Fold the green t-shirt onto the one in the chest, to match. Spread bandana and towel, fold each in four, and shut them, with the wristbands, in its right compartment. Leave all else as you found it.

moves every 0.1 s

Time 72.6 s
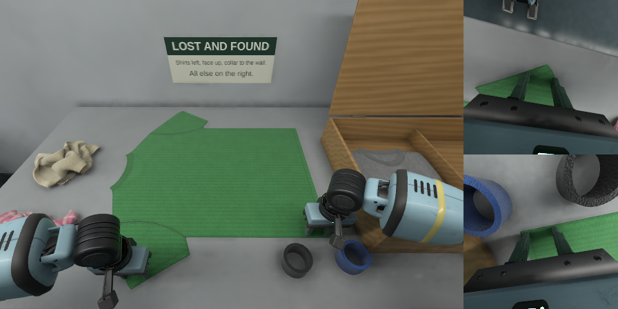C546 R562651315500600500400500501044e622576272 L440651289500600500400500501043e370580260 E500546

R499502500
R497501501500500500490 L499503500500499501492
R496500501500500500490
R496500500500500500490 L498503499500500501494
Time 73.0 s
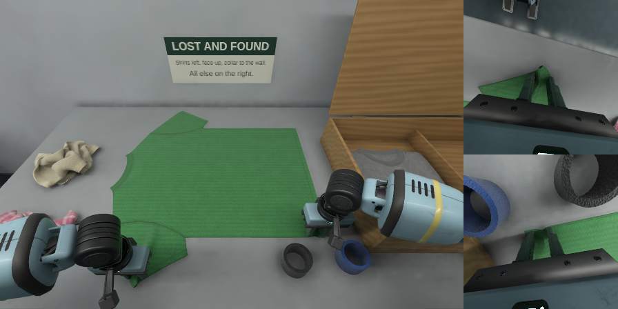C546 R561652315499600500400499501022e621576272 L440651289500600500400500501019e370580260 E500546

R496500500
R497500500500500500490 L499503499500500501493
R497500500
R496500500500500500496 L499504499500500500495
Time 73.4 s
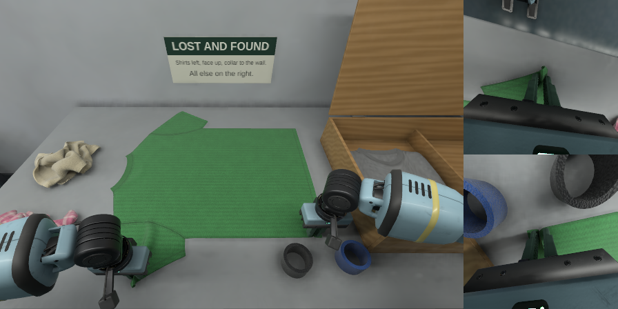C546 R560652315499600500400499500012e621577273 L440651289500600501400500501012e370580260 E500546

R496500500
R497500500500500500495 L498503499499500501495
R497500500
R497500500
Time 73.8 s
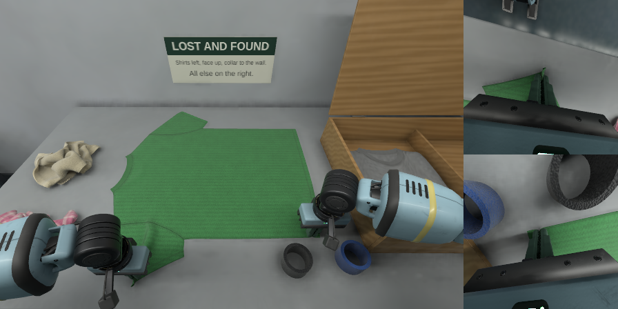C546 R558652315499600500400499500003e620577273 L440651289500600500400500501003e370580260 E500546

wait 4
R499500501
hold
R499500500
R499500500
hold
hold
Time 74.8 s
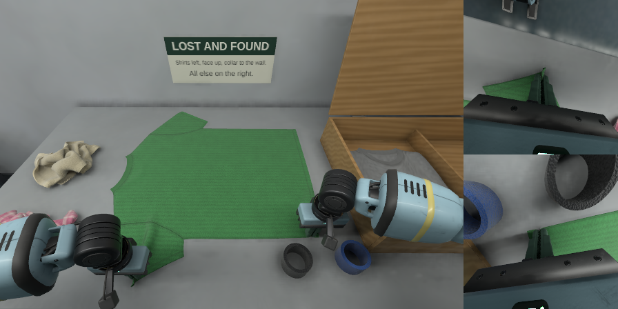C546 R558652315499600500400499500003e619577274 L440651289500600500400500501003e370580260 E500546

R500494501500501500500 L499490501
R501488501500501499500 L499477502500500500500
R501485503 L500470506501500500500
R501487503 L500470508501500500500
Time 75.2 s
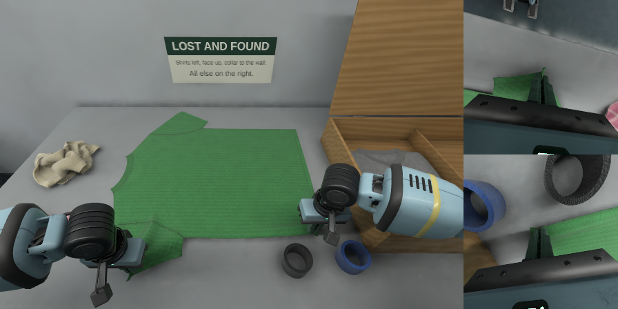C546 R558647316500600500400500501003e620576274 L440641291500600501400500501003e369577261 E500546

R501487505 L500471512501500500500
R500487507 L500472515502501500500
R500488508 L501474519502500500500
R500489508 L501475521502500500500
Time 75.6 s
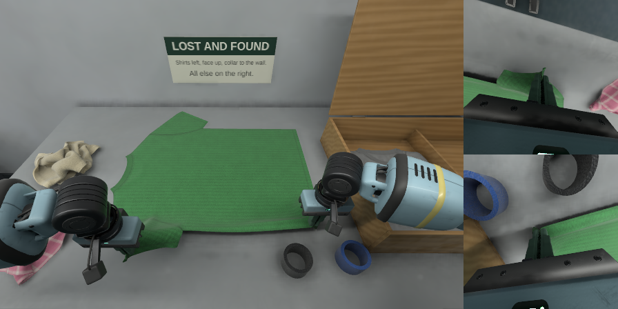C546 R558641319500600500400500501003e620574275 L440629298500600504400500501003e369573264 E500546

R500489510 L500476524503500500500
R500489512 L500478526503500500500e504489513
R500491512e497493507 L500481529503500500500
R500492513 L500482531504500500500
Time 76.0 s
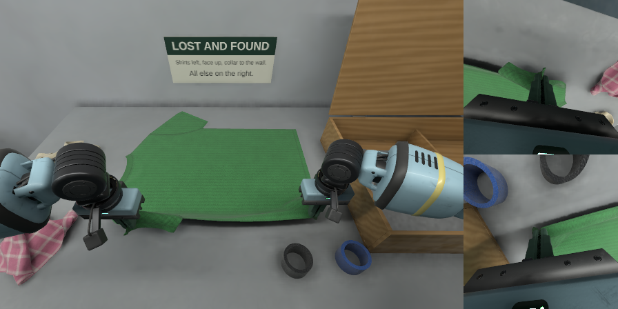C546 R558637324500600500400500501003e619571278 L440619310500600508400500501003e371569269 E500546

R500492514 L500484533504500500500
R500493515 L500486534504500500500
R500494515 L500489535504500500500
R500495515 L500491536505500500500
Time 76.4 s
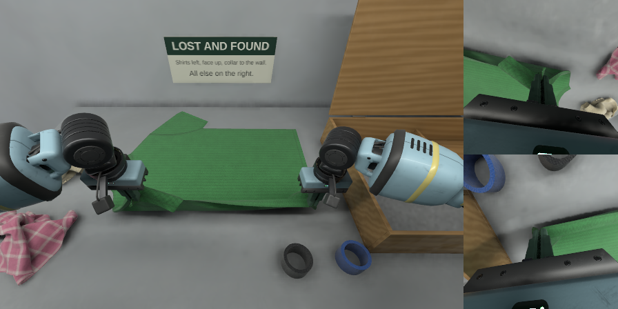C546 R558634330500600500400500501003e616570281 L440614325500599514400500501003e375567275 E500546

R500497516 L500494537505500500500
R500498516 L500496538505500500500
R500499516 L500499538505500500500
R500500517 L500502538505500500500
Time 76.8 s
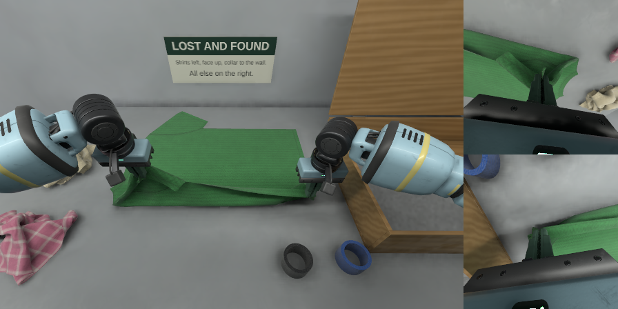C546 R558633338500600500400500501003e613569284 L440612342500598521400500501003e380567280 E500546

R500501516 L500505537505500500500e513499513
R500502516 L500507536504500501500
R500504515 L500509536504501501500
R500505515 L500512535505501500500
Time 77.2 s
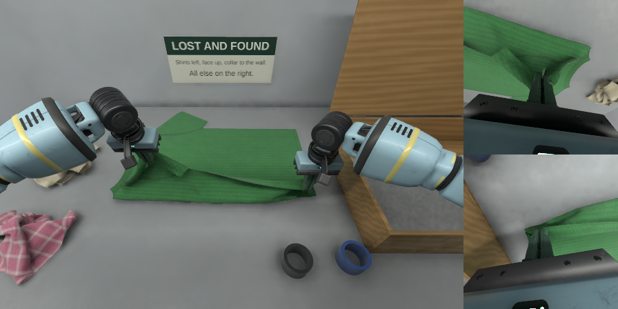C546 R558634344500600500400500501003e609570287 L441616358500596527400499501003e387568286 E500546

R500506514 L499514533505500500500
R500506514 L499517531504500500500
R500508513 L500519529504500500500
R500509512 L500522526504500500500
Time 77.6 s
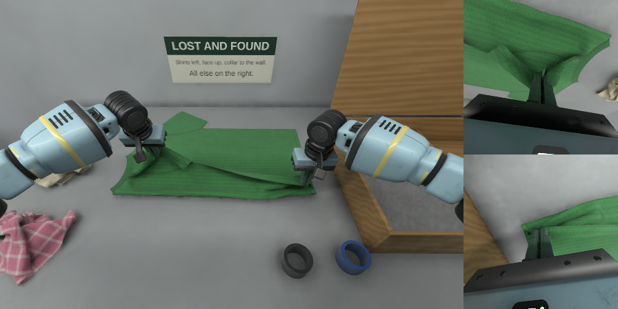C546 R559637350500600500400500501003e604571289 L441623371500595532400500501003e394571290 E500546

R500510510 L500523524503500500500
R500511509 L500524522503500500500
R500512508 L500526519503500500500
R500512507e491501504 L500528516502500500500e517507505
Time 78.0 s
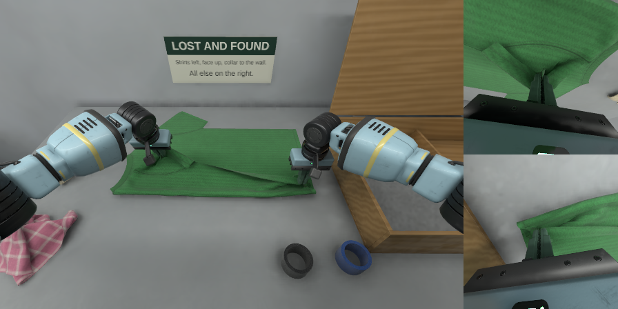C546 R559642354500600500400500501003e600573291 L441635380500593536400500501003e402575293 E500546

R499512506 L499528513502500500500
R500511505 L499525511502500500500
R500509501 L500517505
hold
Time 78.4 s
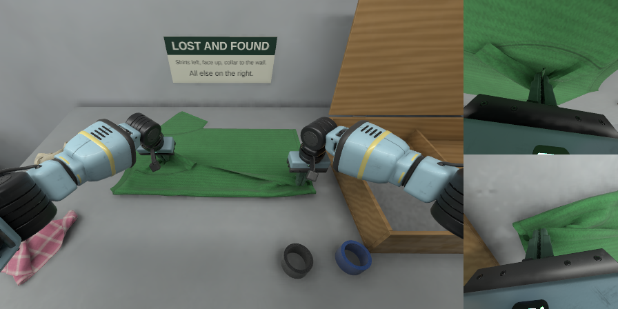C546 R559646356500600500400500501003e598574292 L441643384500593537400500501003e408578294 E500546

L500500500
R500500500
hold
hold
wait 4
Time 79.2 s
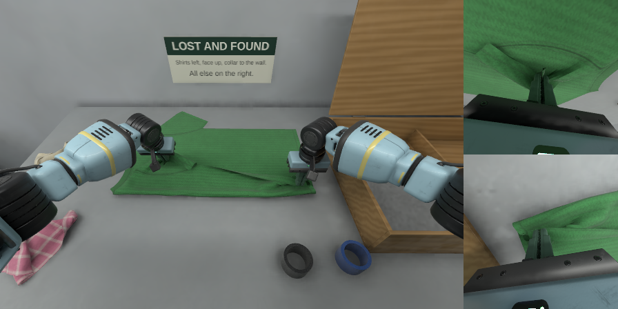C546 R559646356500600500400500501003e598574292 L441644384500593537400500501003e409578295 E500546

R500495498497500500500 L500488493496500500500
R500491495495500500500 L500477486492500500500
R500489494494500500500 L500472484491500500500
R500490493493500500500 L501474481490500500500
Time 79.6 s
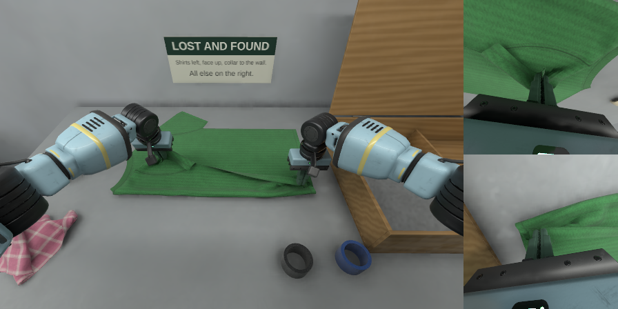C546 R559643354500600494400500501003e597573293 L441636379500596529400500501003e406574295 E500546

R500488491493500500500 L501473474488500500500
R500486488493500500500 L501472465487500499500e484486497
R501486486492500500500 L500471460486499499500e483486496
R501486485491500500500 L500472459485500500500e485489496
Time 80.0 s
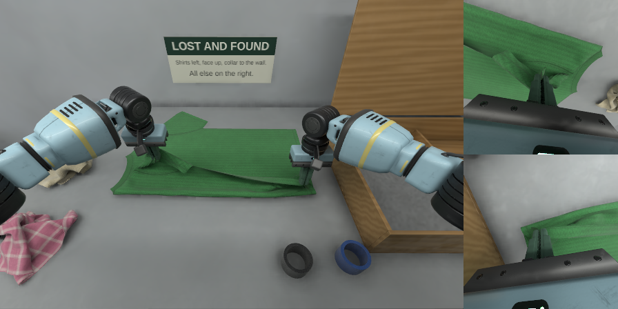C546 R559637350500599483400500501003e597570294 L441623366500599511400500501003e399569294 E500546

R501488482491500500500 L501479455484500500500e486494495
R501488481491500500500 L501484451484500500500e486497493
R500487481491500500500 L500484449484500500500e486496492
R500489481491500500500 L500487448483500500500e485490493
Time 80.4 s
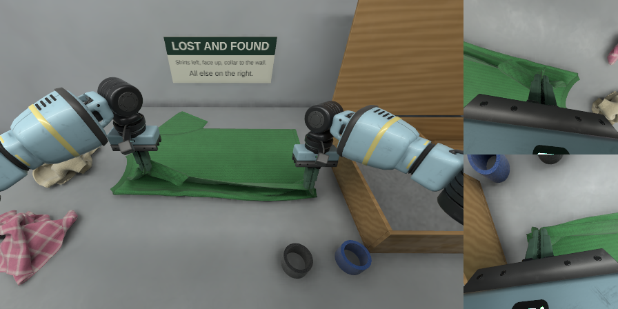C546 R559632342499596472400500501003e599569293 L441616348500600492400500501003e392567291 E500546

R500490482491500500500 L501493450482500500500e486486495
R500490485490500500500 L501497453481500500500e489486496
R500490486490500500500 L500500454480500500500e491488497
R500490487491499500500e499494503 L500500455481499499500e492489497
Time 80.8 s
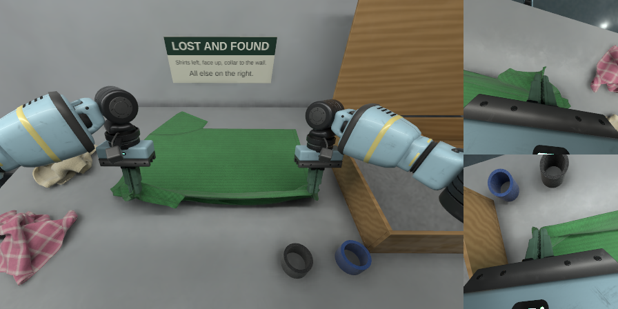C546 R558627334499590457400500502003e599568293 L440613324499593462400499502003e387561289 E500546

R500492488491499500500e498492503 L501503461483499500500e494492497
R500491490491500500500e495492504 L501504468486500500500e496494498
R500494491490500500500e494495504 L501506471488500500500e496500497
R501494492491500500500e495496504 L500506473489500500500e495505495
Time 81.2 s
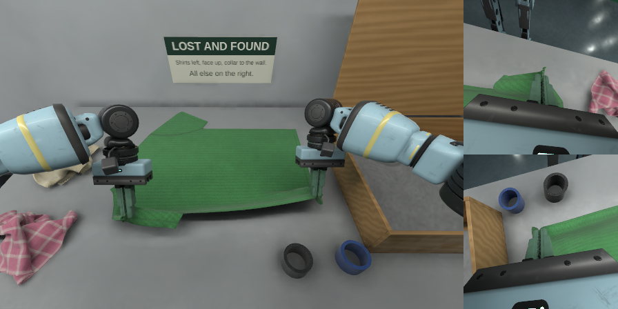C546 R558624330499584446400500501003e597565295 L440614310499583445400500501003e385559287 E500546

R500496488494500500500e503494500 L500504476493500500500
R500499484e510492497 L500501481
R501500482499500500500e513492495 L500500482
R501500483e512495494 L501500483
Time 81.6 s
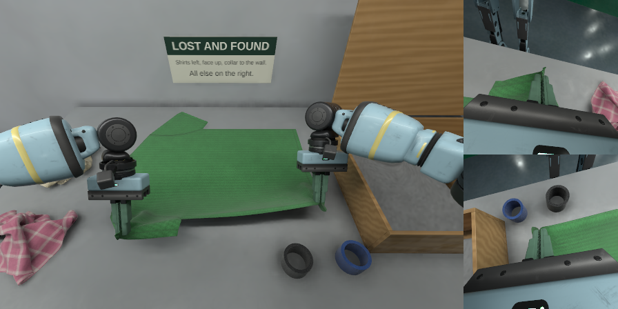C546 R558623323499580440400500501003e601562294 L440615300499579439400500501003e382560284 E500546

R501500483499500500500e512499494 L500500483
R500500483 L500500483
R500501483498500500500 L500500483
R500499483 L500499484
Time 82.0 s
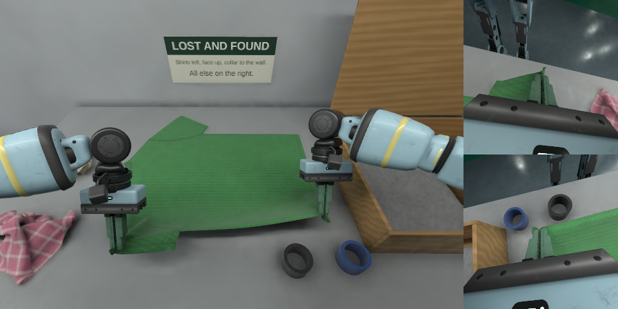C546 R558623316499579439400500501003e606562291 L440615292499579439400500501003e378560281 E500546

R500500483 L500500483
R500500484499500500500 L500500484
R500500490 L500500490
hold
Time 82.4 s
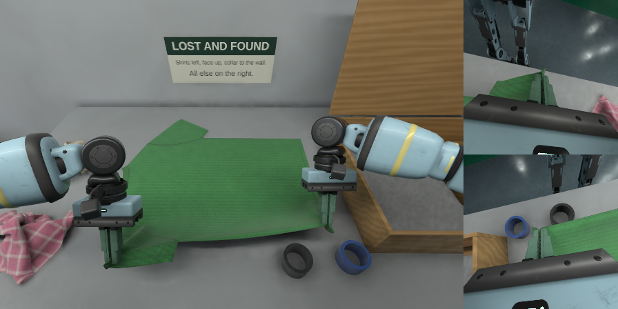C546 R558623310500579438400500501003e609563289 L440615286499579439400500501003e376560279 E500546

hold
hold
hold
hold
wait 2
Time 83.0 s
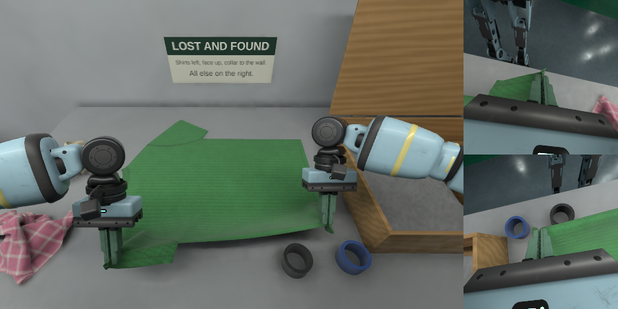C546 R558623310499578438400500501003e609563289 L440615286499579438400500501003e376560278 E500546

R500500495 L500499495
R500500489 L500499489
R500499487 L500500486
R500499487 L500500487
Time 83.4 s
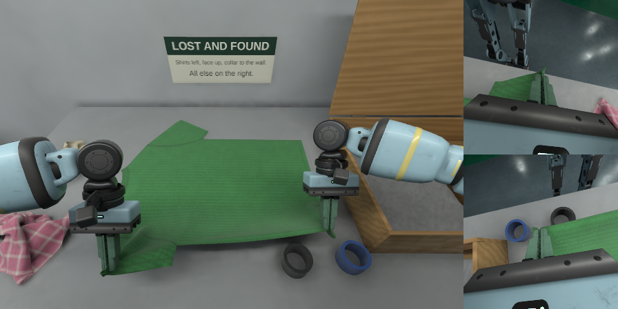C546 R558623307499579438400500501003e611563287 L440615283499579439400500501003e374560277 E500546

R501500488 L499499488
R500501489 L499499490499500499500
R500502496499500500500 L500496501
R500503503498500500500 L500493513499500500500
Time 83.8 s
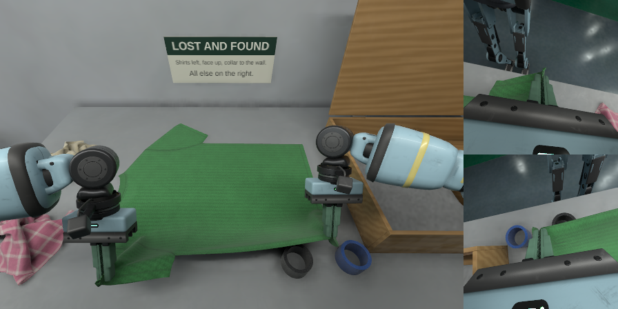C546 R558623302499578438400500501003e613564286 L440614279500578438400501501003e373560275 E500546

R500504506497500500500 L500492519
R500505507496500500500 L500492520499500500500
R500504507496500500500 L500491520499500500500
R500504506497500500500 L500491520
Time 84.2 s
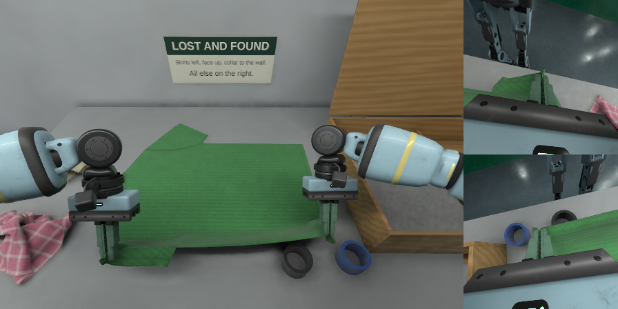C546 R558625305499575433400500501003e610565288 L440611287500577437400500501003e376559279 E500546

R500504506497500500500 L500492520499501500500e509494510
R500505506497500500500 L500492520e509493511
R500506506496500500500e491499507 L500494521499500500500e510491511
R499507505495500500500e489498508 L500497523498500500500e512490513
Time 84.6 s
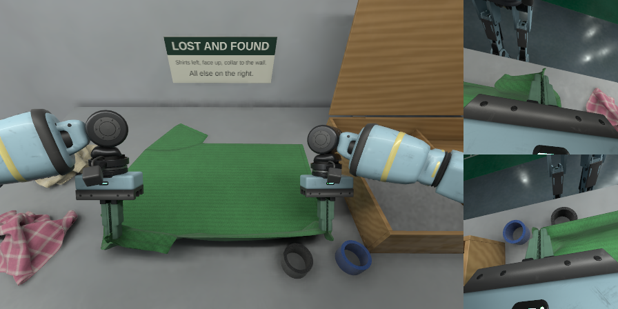C546 R558627307499571429400500501003e606566290 L440608296499576435400500501003e380556284 E500546

R499505506496500500500e489498507 L500498524e514487514
R500506505496500500500e489500506 L500499524499500500500e515487514
R501506505496500500500e489501506 L500498525499500500500e516488514
R500506504496500500500e489501506 L500498523499500500500e516489513
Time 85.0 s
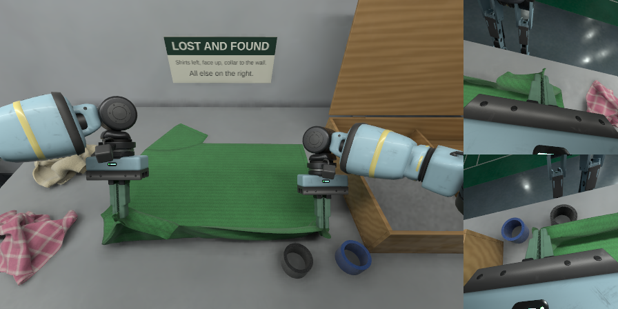C546 R558629310499566425400500501003e601566293 L440607307500575434400501501003e386551290 E500546

R500504502 L500500514e510493508
hold
hold
hold
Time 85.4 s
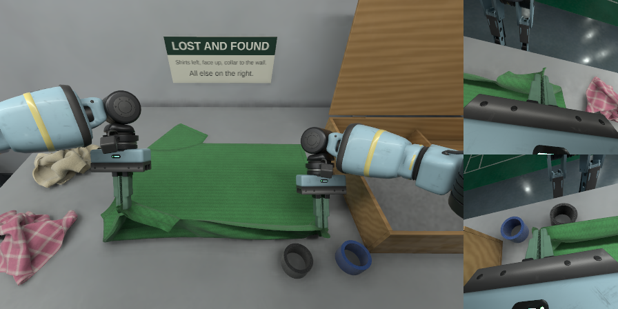C546 R558630310499565424400500501003e599566294 L440606311500574433400501501003e389549292 E500546

hold
hold
R500501500
R501501500
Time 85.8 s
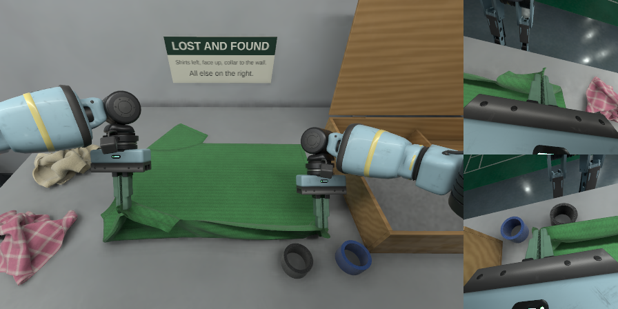C546 R558631310499565424400500501003e599566294 L440606311500574433400501501003e389549292 E500546

hold
R500500501
hold
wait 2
R500500499
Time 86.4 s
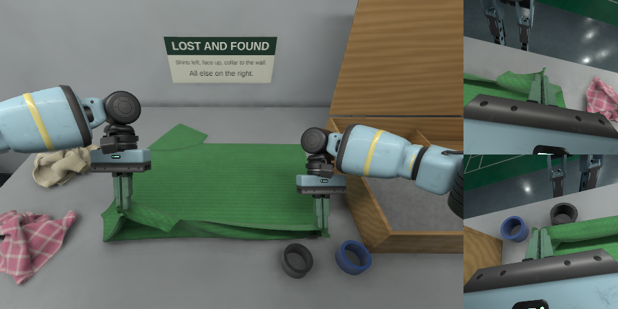C546 R558631311499565424400500501003e599566294 L440606311500574433400501501003e389549292 E500546

R500500498 L500500498 B501500500
R500500496 L500500496 B503500500
R500500495499500500500 L500500495 B505500500
R500500493 L500500494 B507500500
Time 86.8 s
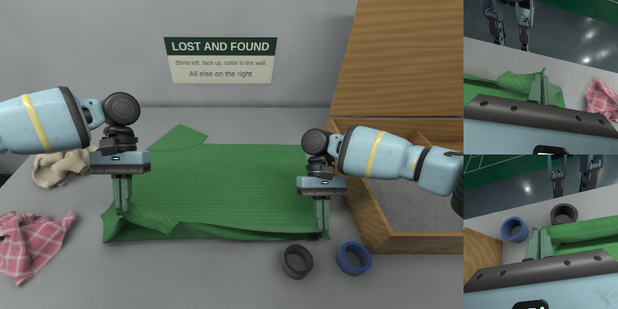C546 R558631309499565424400500501003e600566294 L440606309500575433400500501003e388549291 E500546

R500500491 L500500491 B509500500
R500500490 L499500489 B511501500
R500500489 L500500488 B512501500
R500500488 L500500488 B513500499
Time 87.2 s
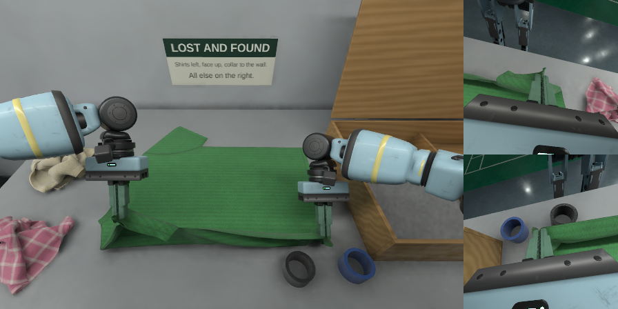C546 R558631304499564423400500501003e603566292 L440606305499575433400501501003e385549289 E500546

R500500486 L500500486 B514500499
R501500485 L500499485 B515500500
R500500485 L500500484 B515500500
R500500484 L500500484 B516500499
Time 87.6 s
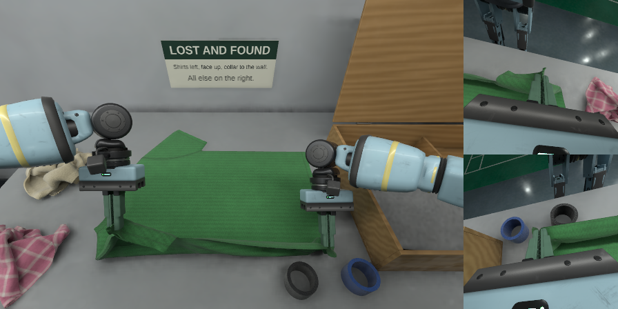C546 R558631299499564423400500501003e607566290 L440606299500575433400500501003e382549287 E500546

R500500484 L500500484 B516500499
R500500484e508497495 L500500484 B516500500
R500500484 L500500484499499500500 B515500500
R500500485 L499500485 B515500500
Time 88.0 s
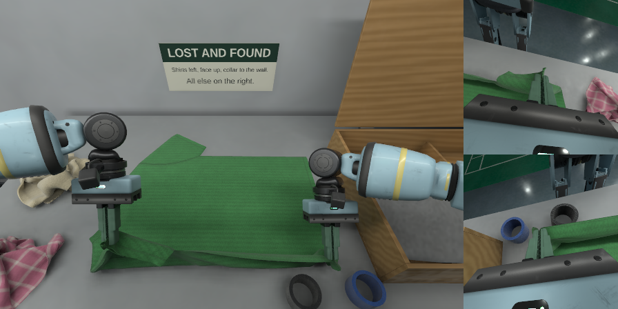C546 R558631291499564423400500501003e611566286 L440606291500574433400500501003e378550283 E500546

R500500486 L500500486 B514500499
R500500487500499501500 L500499487 B513500499
R500500488 L500499488 B512500500
R500500490500500500500 L500500489 B511500500
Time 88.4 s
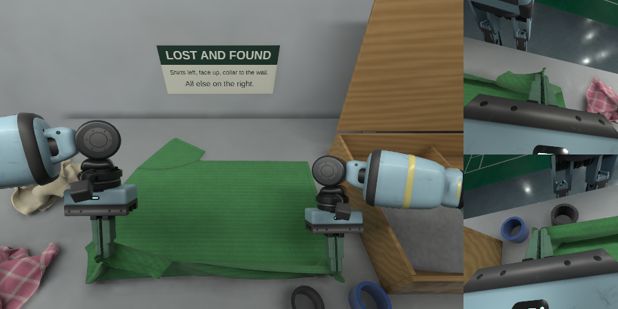C546 R558631285499564423400500500003e614566284 L440606285500574433400500500003e376550280 E500546

R500500491 L500500491e497496497 B509500500
R500500493 L500500493 B507500500
R501500494 L500499494 B505500500
R501500496 L500500495 B503500500
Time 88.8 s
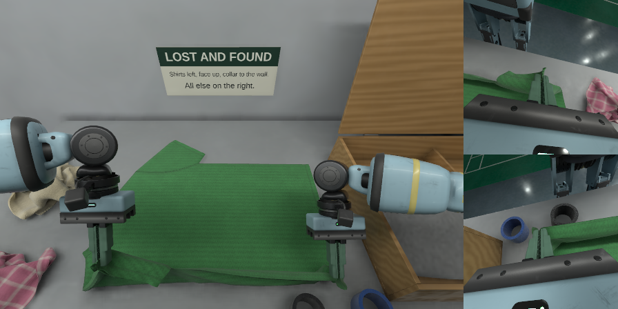C546 R558631282499564423400500501003e616566282 L440606282500574433400501500003e375549279 E500546

hold
hold
hold
R500500500
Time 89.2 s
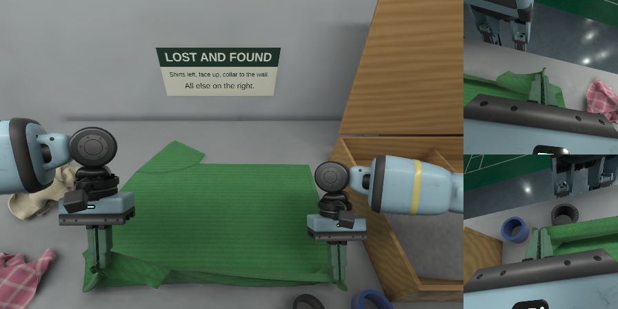C546 R558631282499564423400500501003e616566283 L440606281500574433400501500003e375549279 E500546

R500499500 L500499500
Re503503501 L500498500e498503501
R500499500e506507502 Le496507502
R501499500e507511503 Le495511503
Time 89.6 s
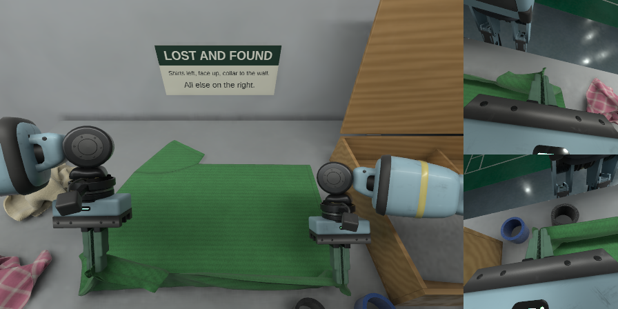C546 R558629279499564423400500501003e617566281 L440604279500574433400501500003e374548278 E500546

Re508511503 Le495512503
Re508513503 Le495515503
R500499500e508515503 Le496516504
R500500500e507515503 Le496515503
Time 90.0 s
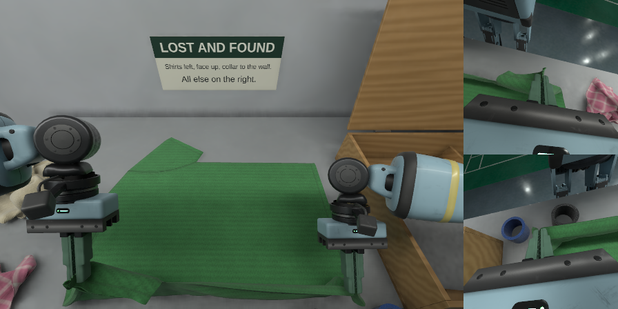C546 R558619273499564423400500501003e620562276 L440595273500574433400501500003e372545273 E500546

Re506514502 L500500500e497514503
Re505512502 Le498512503
R500501500e503510502 Le499510502
Re502507501 L500500500
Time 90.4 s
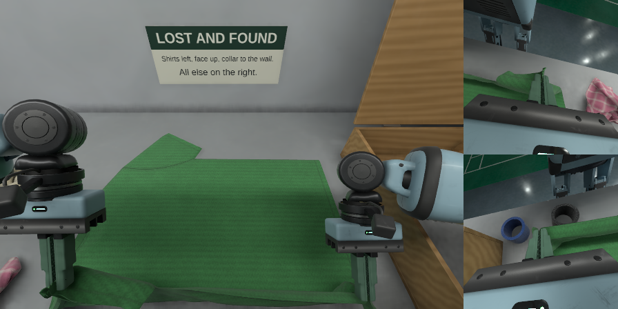C546 R558610269499564423400500501003e622559272 L440586268500574433400500500003e371542269 E500546

hold
hold
hold
hold
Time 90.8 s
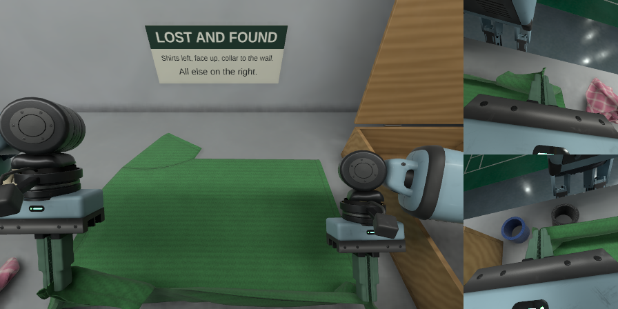C546 R558609268499564423400500501003e623558272 L440585268500574433400500500003e371542269 E500546

hold
hold
R500501502499500500500 L500505512499500500500
R500501505497500500500 L500509523498500500500
R500502507496500500500 L501510528
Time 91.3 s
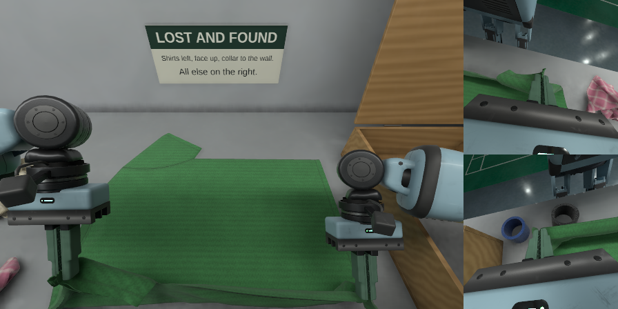C546 R558610269499563423400500501003e622559273 L440586272500573432400501500003e373543272 E500546

R500502507497500500500 L501510528499501501500
R500502506497500499500 L500513525498501501500
R500503505497500499500 L500516523498500500500
R500503505496500500500 L499517523498500500500
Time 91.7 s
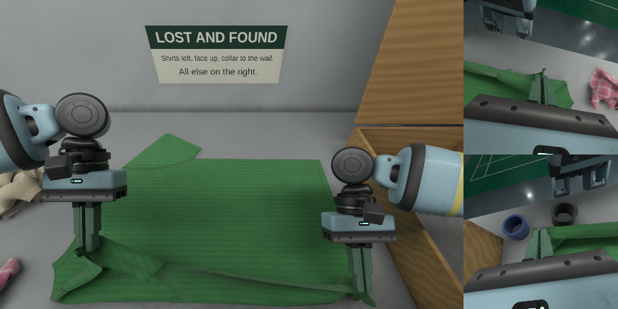C546 R558611272500559419400501501003e619560275 L440592284500571429400500501003e378546277 E500546

R500503506496500501500 L500518522498500500500e513501512
R500503506497500500500 L500520520e513497512
R500503506498499500500 L500521518499500500500e513502511
R500503506498499500500 L499523517
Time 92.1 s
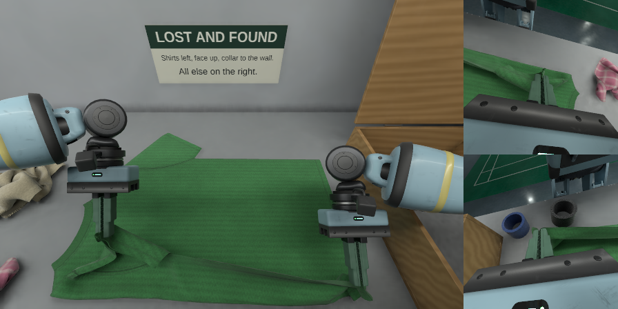C546 R558612275500555416400500500003e617562276 L440601293500569427400500501003e384547282 E500546

R500504506498500500500e495498505 L500523516
R500505504498500500500e495496506 L500524513
R500504504498500500500e495497505 L500525510
R500504504498500500500e495500504 L500526508
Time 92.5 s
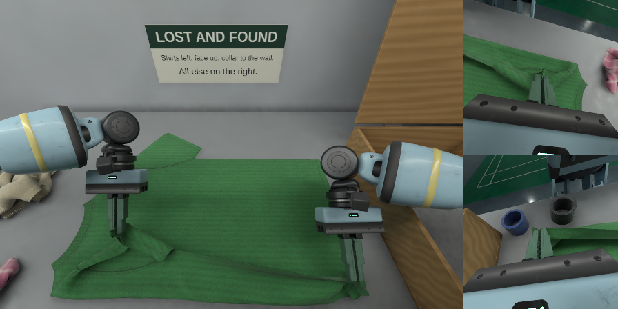C546 R558614277500552414400500500003e615561278 L440611299500568427400500500003e389552285 E500546

R500504504498500500500 L500524507
R500503502 L500515505
L500505502
hold
